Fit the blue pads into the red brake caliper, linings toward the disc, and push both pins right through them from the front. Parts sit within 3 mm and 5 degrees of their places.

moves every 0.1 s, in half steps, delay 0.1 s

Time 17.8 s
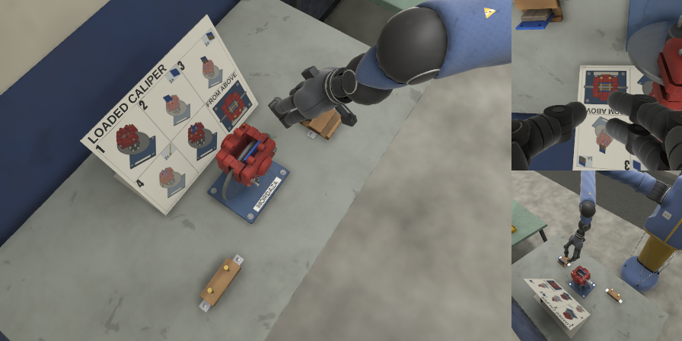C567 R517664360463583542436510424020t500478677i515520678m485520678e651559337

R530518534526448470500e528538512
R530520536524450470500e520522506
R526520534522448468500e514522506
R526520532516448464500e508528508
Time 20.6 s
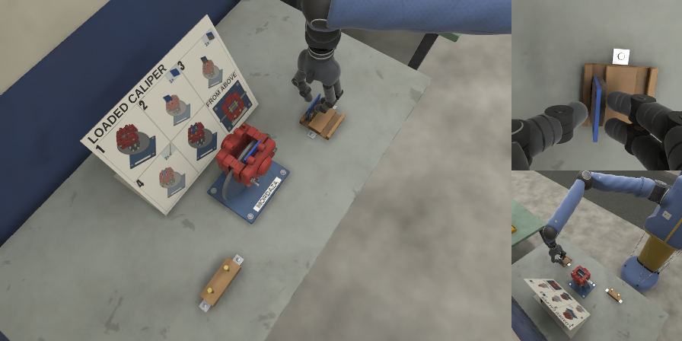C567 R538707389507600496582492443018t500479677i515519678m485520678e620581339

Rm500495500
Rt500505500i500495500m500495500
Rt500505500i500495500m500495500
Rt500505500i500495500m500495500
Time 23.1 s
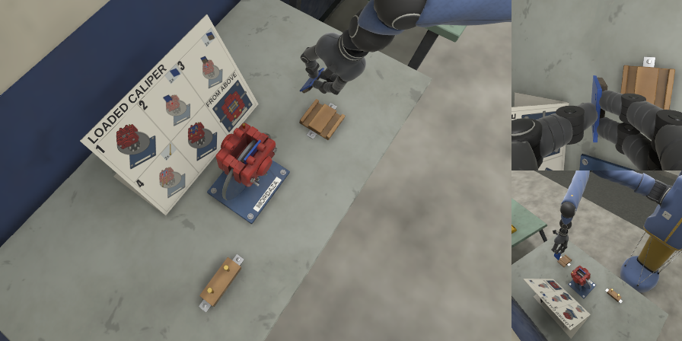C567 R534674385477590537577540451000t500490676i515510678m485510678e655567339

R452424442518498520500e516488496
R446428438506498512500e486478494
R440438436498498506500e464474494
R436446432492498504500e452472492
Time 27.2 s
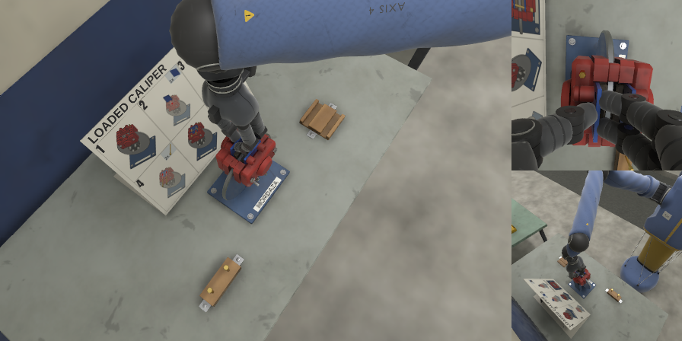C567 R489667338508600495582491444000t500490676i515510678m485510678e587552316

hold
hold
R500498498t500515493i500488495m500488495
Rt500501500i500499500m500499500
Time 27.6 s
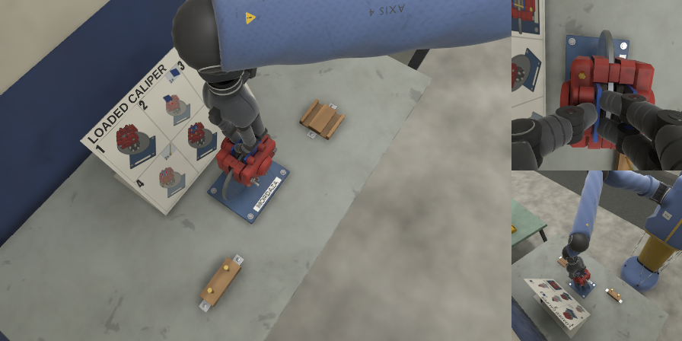C567 R489668338507600496582492444000t500490676i515510678m485510678e588552316

Rt500498500i500501500m500501500
Rt500497500i500502500m500502500
R502498498t500496499i500503499m500503499
Rt500495500i500504499m500504499
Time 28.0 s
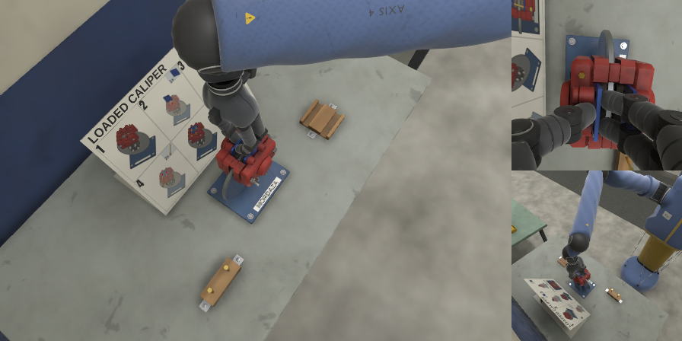C567 R489668338507600496582491444002t500488676i515513678m485512679e587552316

Rt500494501i500504500m500504500
Rt500494501
Rt500494501
Rt500494501
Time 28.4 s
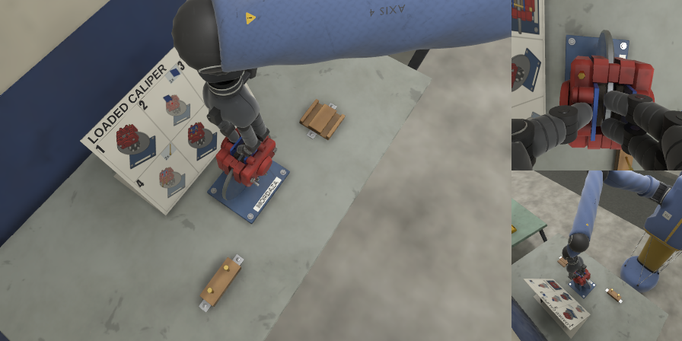C567 R489668338507600496582491444010t500484676i515517678m485516678e588552316

hold
hold
Rt500498502
R500484498t500494501i500504500m500504500
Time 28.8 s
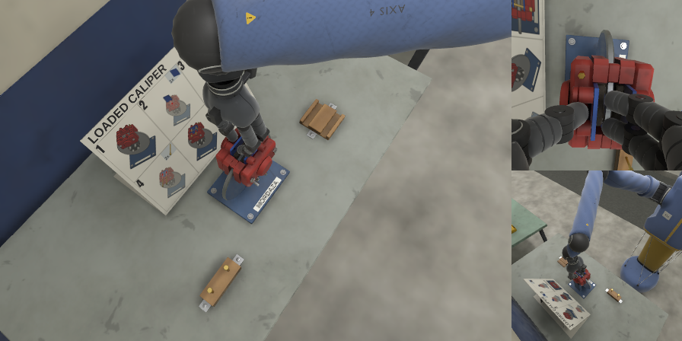C567 R489668338507600496582491444014t500480676i515517678m485517678e588552316

R500458498500502502500
R502436490506508510500t500495501i500503500
R506424474518518524500t500501500e582458521
R508440456524526536500t500503499
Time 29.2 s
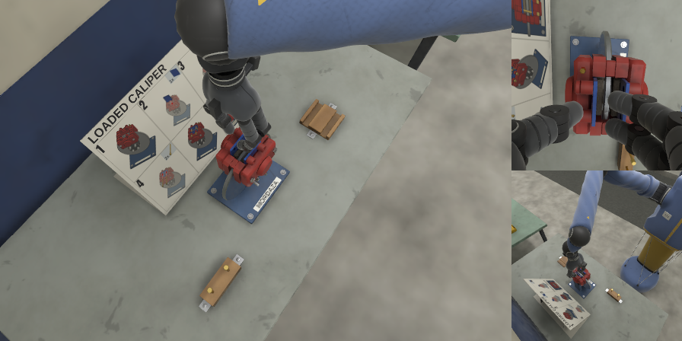C567 R489659337502600499580497440024t500474677i515520678m485520678e592548317

R508468442524532544500
R504500438522538546500
R500518438516542548500t500501500
R500526434508544548500
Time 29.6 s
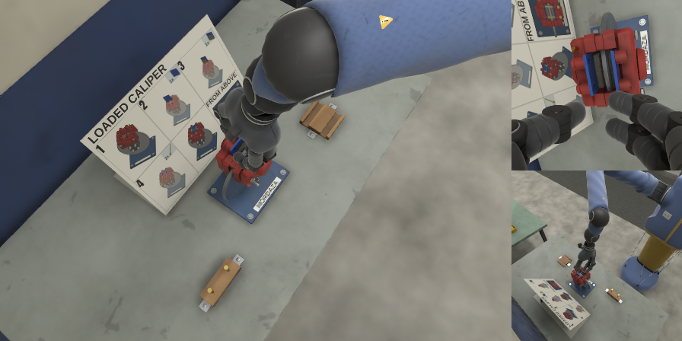C567 R490654327473594520558532425021t500477676i515521678m485521678e614545325

R504528430498546544500e534538526
R502530424488550538500e506534516
R502532422478552530500e488534512
R499534420470552524500e478536510
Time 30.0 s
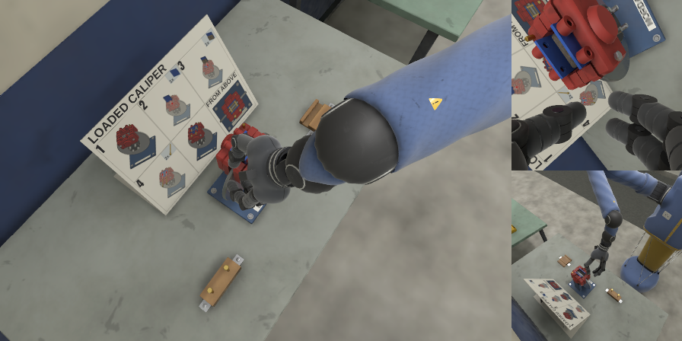C567 R490660313455584530517541410020t500478676i515521678m485521678e621551330

R500532422466552520500e474534508
R502534422464552518500e472536506
R500532424464550516500e472536506
R498534426462550516500e476540508
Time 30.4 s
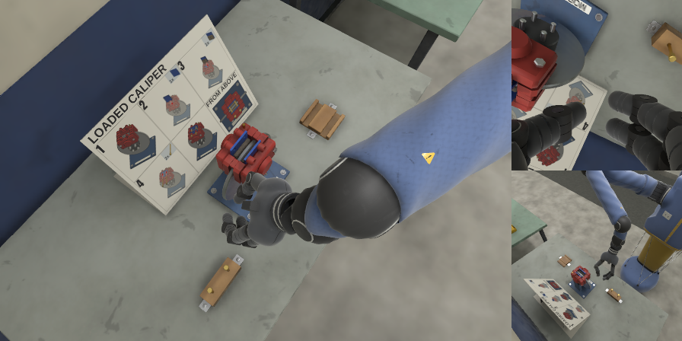C567 R490668296454584527476517404020t500478676i515521678m485521678e615557330

R498538430460550516500e480546510
R498548436462548520500e488560516
R496558444464548526500e496576522
R494568454468542528500e498586522
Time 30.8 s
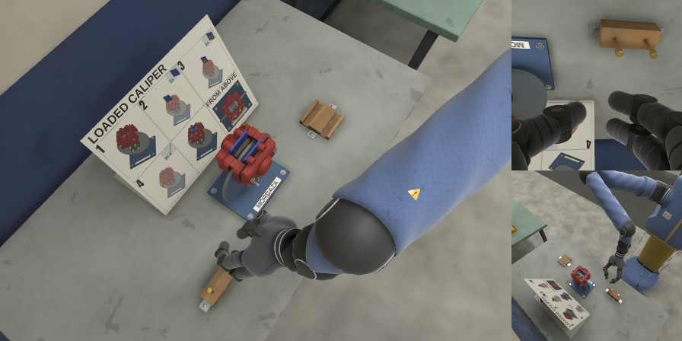C567 R489679281449584520440482422020t500478676i515521678m485521678e608570332

R490574464476532528500e502592522
R490570476486520522500
R492560488494510512500
R494536496
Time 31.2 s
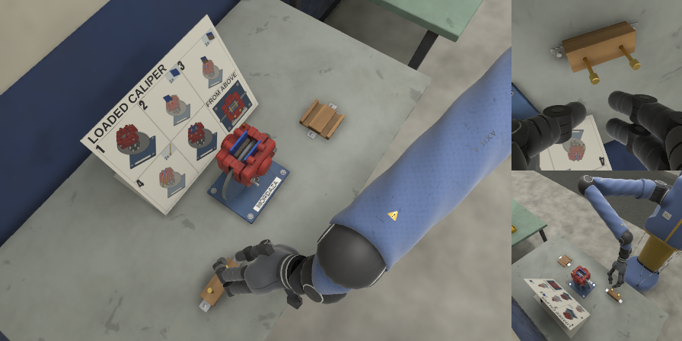C567 R487693276441578520432464436020t500478676i515521678m485521678e606583335

R498516498500500502500
hold
hold
hold
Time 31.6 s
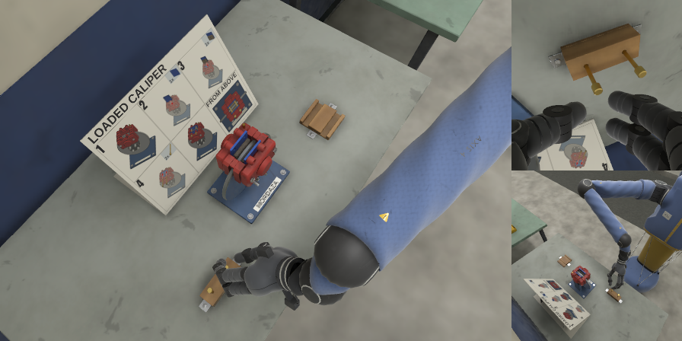C567 R486696276440577520432463437020t500478676i515521678m485521678e606588336

hold
hold
R500498498
hold
R500498498
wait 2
R490514498t500502500i500499500m500498500
R480532498t500505499i500496499m500496499e486524498
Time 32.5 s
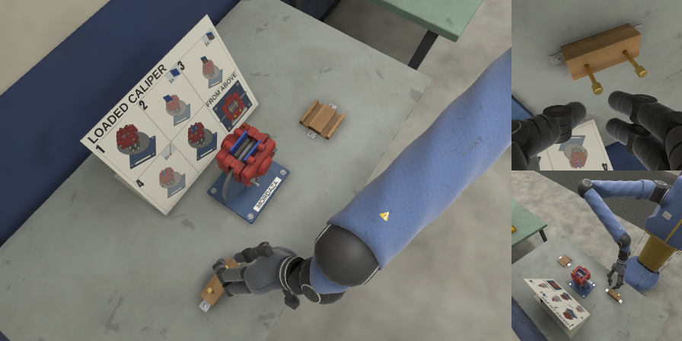C567 R486696277440577520432463437020t500478676i515521678m485521678e606588336

R480536500t500502500i500498500m500498500
R486526500500500500500t500499500i500500501m500501500
R496514498i500501500
Ri500501500m500501500
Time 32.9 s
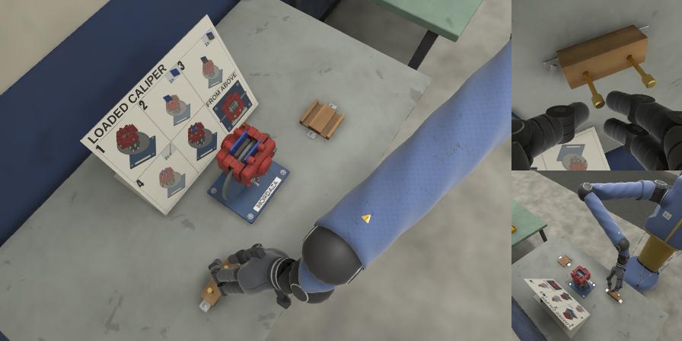C567 R483703277440578520432463437016t500481676i515519678m485518678e603593335

hold
Rt500504500i500496500m500496500
Rm500495500
Rt500504500i500495500
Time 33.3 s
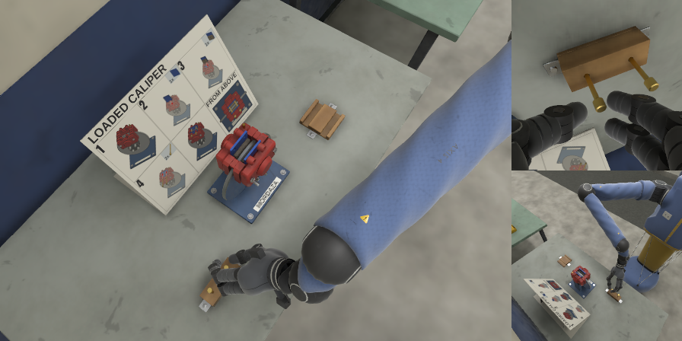C567 R483704277440578520432463437017t500480676i515519678m485519678e603593335

Rt500504500i500495500m500495500
Rt500504500i500495500m500495500
Rt500504500i500495500m500495500
Rt500499500i500499500m500495500
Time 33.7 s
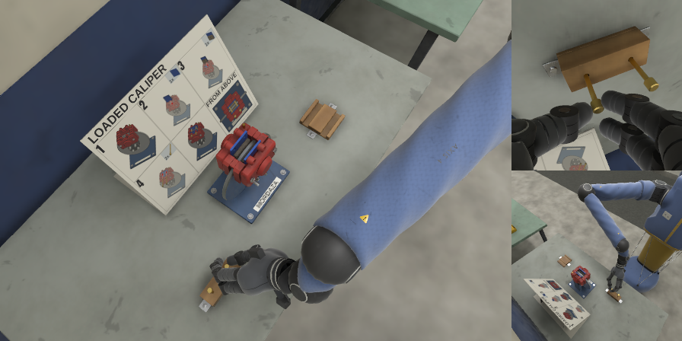C567 R483704277440578520432463437006t500485676i515513678m485513678e603593335

Rt500501500i500499500m500499500
Rt500506497i500494497m500497498
Rt500513495i500490496m500493496
Rt500515493i500487494m500490495
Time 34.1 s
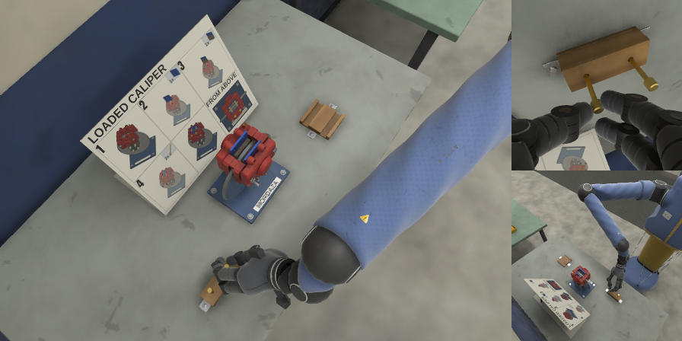C567 R483704277440578520432463437003t500486676i515512678m485509678e603593335

Rm500493497
Ri500486494
Rm500497499
Rt500511495
R500494498
R500480498
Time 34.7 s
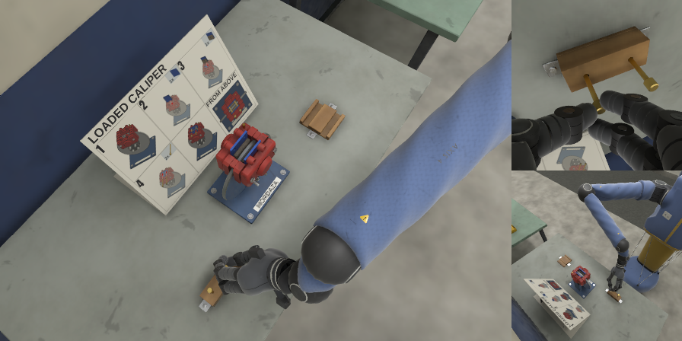C567 R483704277440578520432463437000t500489675i515512678m485502674e603593335

R500462498
R500450498
R500446498502498498500e508462498
R506440500512488496500e510448496
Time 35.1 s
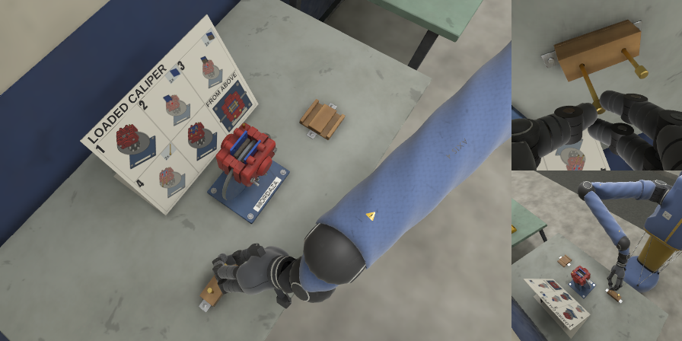C567 R483698277440578519432463437000t500489675i515512678m485502674e604590335

R512434506524476494500e516442496
R518444512534466490500
R522456516540458488500
R526470518544456486500
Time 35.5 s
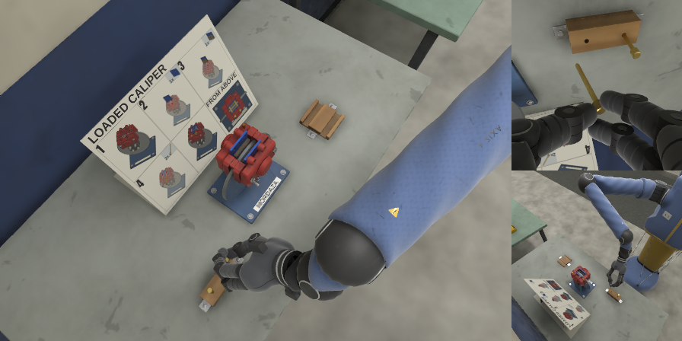C567 R485685279440577522442476422000t500489675i515512678m485502674e607578334

R528476520544456486500e522464498
R528484518544458486500e520468498
R528486520544458484500e524478502
R530488520544458482500e524480502
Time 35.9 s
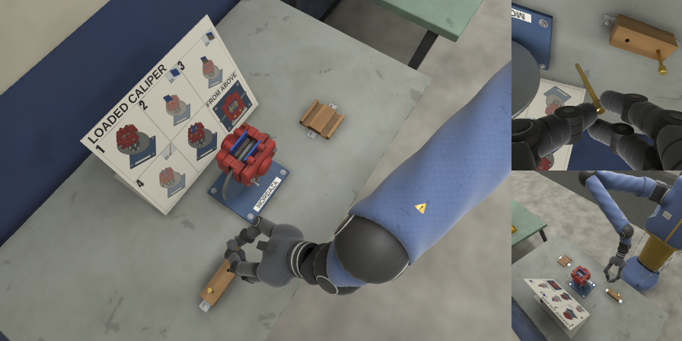C567 R491680284439575527470509405000t500489675i515512678m485502674e611570333

R530488520544456482500e526478502
R530490520544458482500e526480502
R530490522544458482500e528482502
R530490520544458482500e528484502
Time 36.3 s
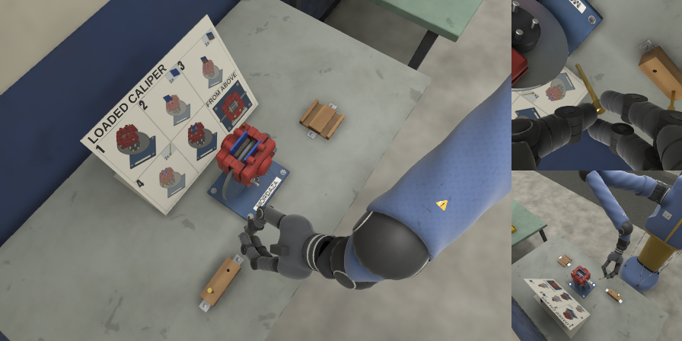C567 R497679289440573531503542409000t500489675i515512678m485502674e615564333

R530488520544458480500
R530490520544460478500
R530490520544460478500
R530488522544460478500e534486504
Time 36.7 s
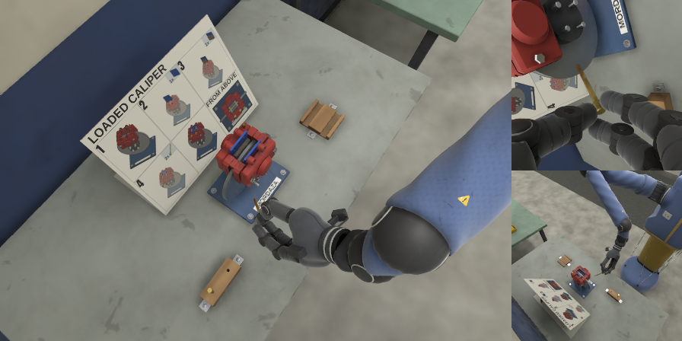C567 R504677294440571536536564433000t500489675i515512678m485502674e620560333

R530490522544460478500t500511496i500485494e534488504
R530490520544460478500e534496506
R530490520544460476500e544526518
R530488522544462476500t500511495i500484493m500496499e548532520
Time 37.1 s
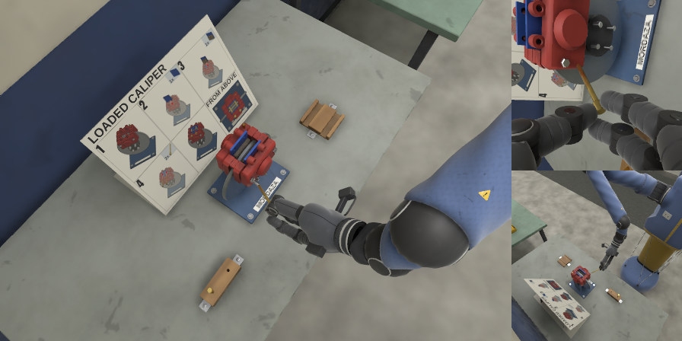C567 R510675299440569540563572471000t500489676i515512678m485502675e626557333

R530490524544462476500e542516512
R528488524546462474500e536500506
R528488524544462474500e550524514
R530488534542464474500e572546522
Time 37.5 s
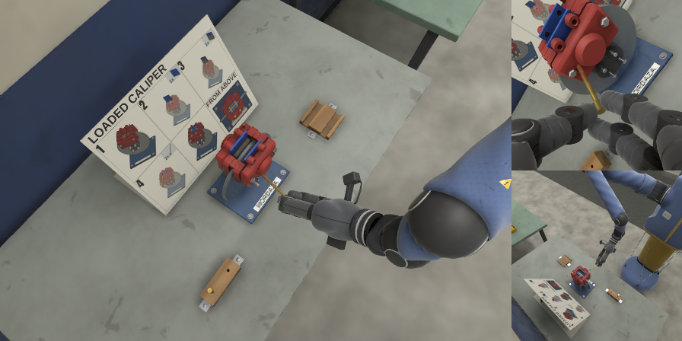C567 R516673305440566545577562514000t500489676i515512678m485502675e634560336

R534490544538468476500e582542519
R524490548528478484500e574528512
R512492540516490492500e566524510
R504494522506496498500e544520506
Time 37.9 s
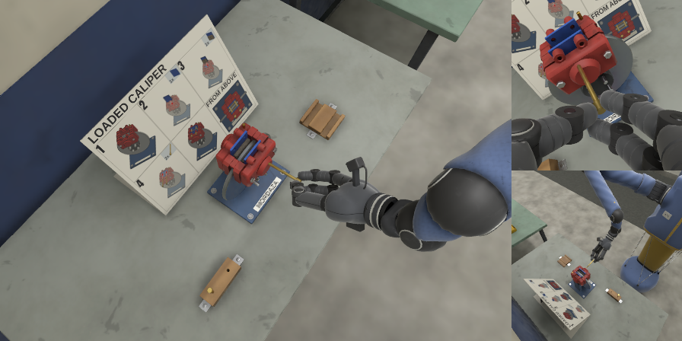C567 R522671314440564548579541545000t500489676i515512678m485502675e648566339

R500496506
hold
hold
hold
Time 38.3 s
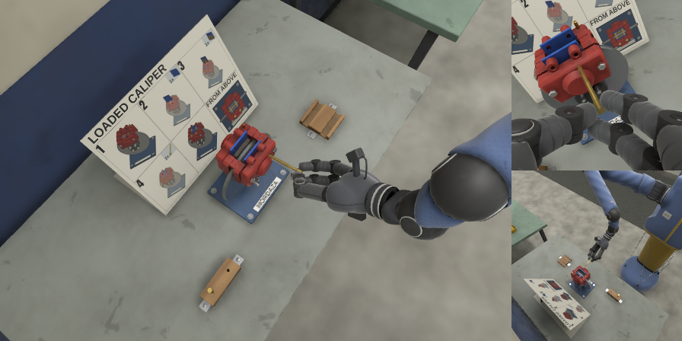C567 R523671318440563549579539548000t500489676i515512678m485502675e652567339

hold
R500496494
hold
R500496494i500483493m500496498
hold
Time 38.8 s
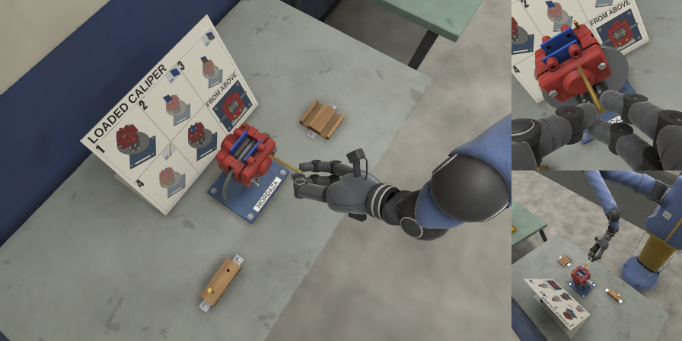C567 R523671318440563549579539548000t500489676i515512678m485502675e652567339

hold
hold
R496496500502506502500
R490496502504510504500
R484496504504508502500
